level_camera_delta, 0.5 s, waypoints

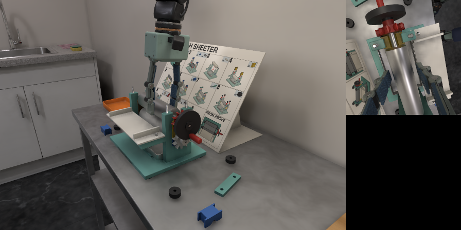R -32 230 598, -10 99 -7, -83 -12 -54, 58. Base. Camera 1171, -1 40 92, 100 2 0

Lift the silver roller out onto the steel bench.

R500507500500500500500 B500500500
